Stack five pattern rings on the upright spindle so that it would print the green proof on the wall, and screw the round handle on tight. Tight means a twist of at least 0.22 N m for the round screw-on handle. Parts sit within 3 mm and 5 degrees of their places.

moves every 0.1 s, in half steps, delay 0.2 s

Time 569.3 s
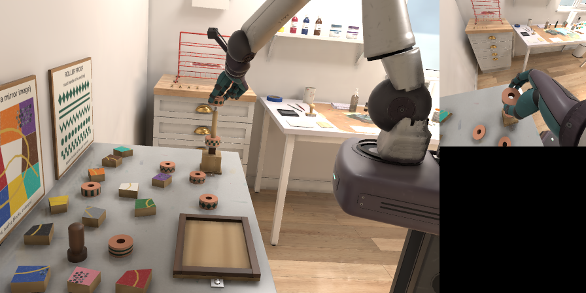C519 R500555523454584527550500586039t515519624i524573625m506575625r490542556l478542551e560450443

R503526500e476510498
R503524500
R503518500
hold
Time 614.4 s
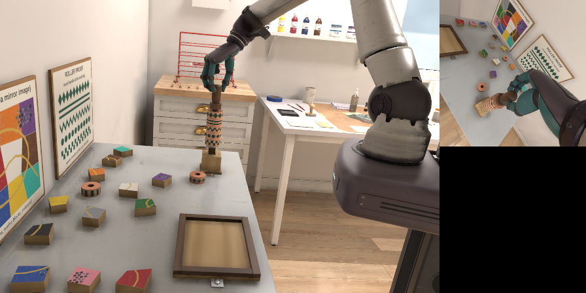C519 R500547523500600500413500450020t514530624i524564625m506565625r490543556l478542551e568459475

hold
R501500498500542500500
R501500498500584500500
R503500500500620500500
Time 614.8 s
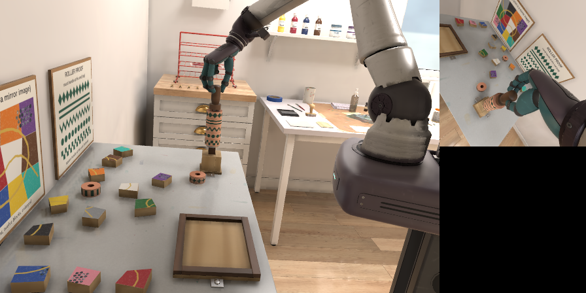C519 R499547523500600500413500450020t514530624i524564625m506565625r490543556l478542551e568459475

R504500498500632500500t504516496
R504500498500628500500
R504500498502620501500
R503500500502610501500
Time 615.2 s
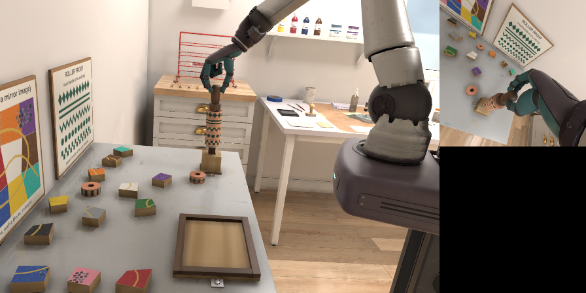C519 R499547523501600499400501509020t513529624i524564625m506565625r490543556l478542551e570453464

R503500500502600501500
R500502500502592501500
R500502500503586500500e423512411
R500502500503586500500
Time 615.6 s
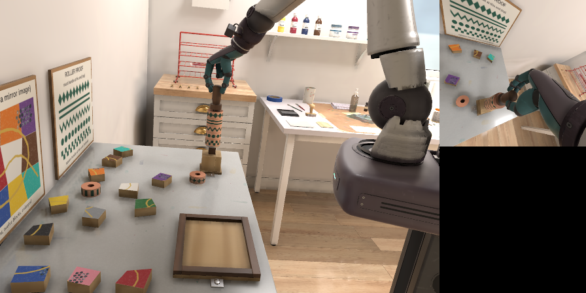C519 R500547523501600499423501564020t514529624i524564625m506565625r490543556l478542551e568449450

R500502500501588498500
R500502500501592498500
R502502501503604497500t505517495
R502500501503620497500
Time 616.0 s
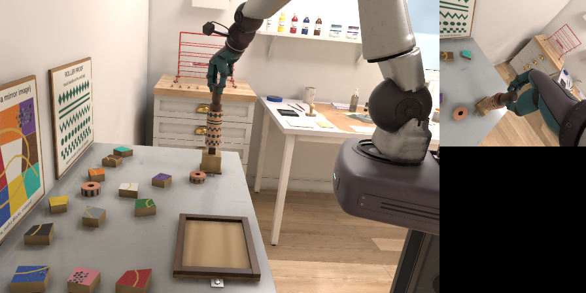C519 R500547523500600499455501589020t514529624i524563625m506565625r490543556l478542551e556451436

R500500500503632497500
R498500499503638497500
R500500500503640497500
R501500498503640497500
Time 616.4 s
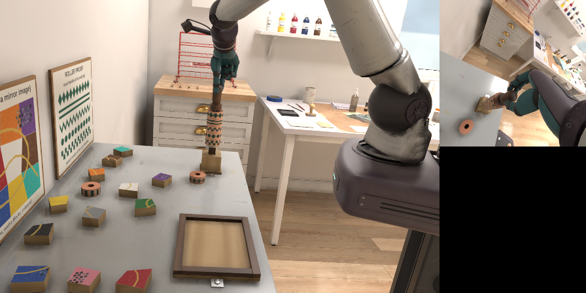C519 R499547523499600499524502597020t515529624i524564625m506565625r490543556l478542551e535465421

R503500500501642498500
R501502498500642497500
R503502500498642499500
R504502498497630497500t503513496i498493498m500494498
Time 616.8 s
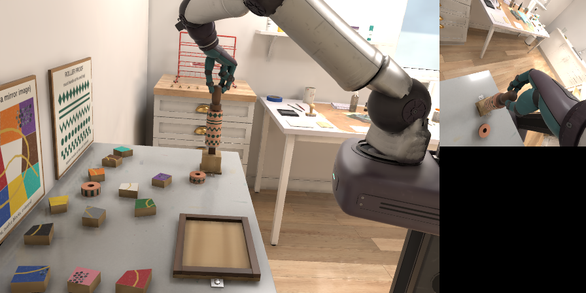C519 R499547523499600501584501554020t515529624i524564625m506565625r490543556l478542551e518483424

R504502498497562497500t501505499i499497499m500498499e487538565
R504500498497476497500t500499500i500501500m500501500
R503500497497408500500t500497500i501503500m500503500
R501500496497372500500t500495500i500505500m500505500
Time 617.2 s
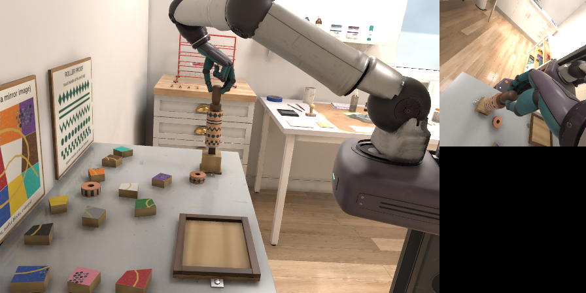C519 R499547524500600501600500500021t515529624i524564625m506565625r490543556l478542551e512494442

R503500497498358499500
R503500497501352498500t500497500i500503500r500500501l500500501e568408401
R504500498503352497500i500502500r500498503
R503500497504352498500r500498506l501498505
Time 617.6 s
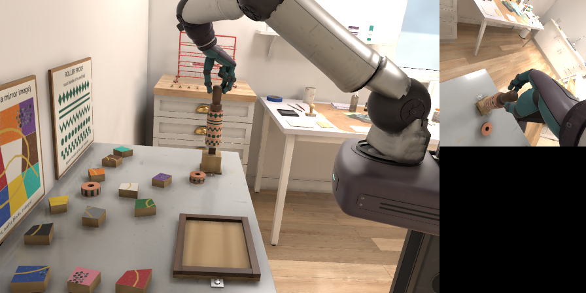C519 R499547523499600499579502561030t515524624i524569625m506570625r490543556l478542551e516485427

R503500497503352500500r500499504l500499503
R501500498503354500500r500499503l501498505
R501500498503368500500m500500501r500500502l500499504
R501496498504388501500
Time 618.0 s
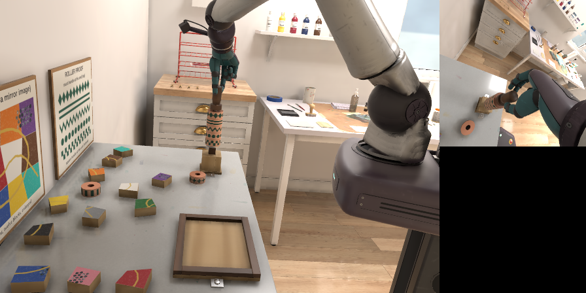C519 R499548523500600498512502599032t515523624i524571625m506570625r490541561l478540555e532468420

R501492498503404503500r500500502
R500490500503412503500r500500502l501500501
R502490501503416503500l501500501
R502490501503418503500r500500502e576486577
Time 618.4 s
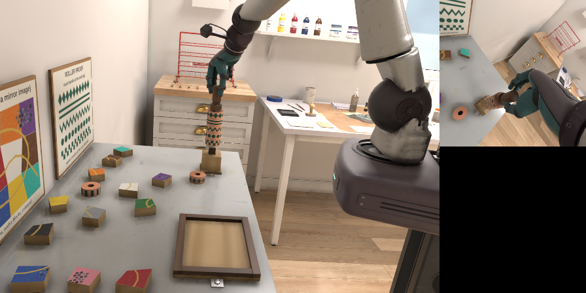C519 R500549523501600498452502588032t515523624i524571625m506571626r490540563l478539558e554452435

R502490501502418504500
R500492500502410504500
R500492500500396503500
R500494500500380503500
